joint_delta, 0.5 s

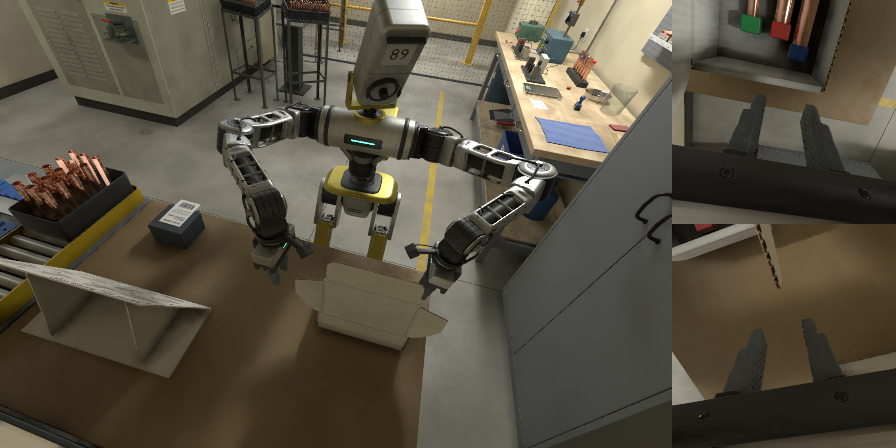R joints 104 19 -100 62 107 -89 -42, 556 -106 1012, 0 6 -100, 100 -9 0, 34. L joints 107 53 -108 96 106 -80 -53, 467 244 968, -1 -14 -99, -100 6 0, 34. Torso joints 388. Base. Camera 972 89 1630, -70 -12 -70, -24 97 7

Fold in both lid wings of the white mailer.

R491476502454500488457500 L497386504147522396273500 T502 B500500500
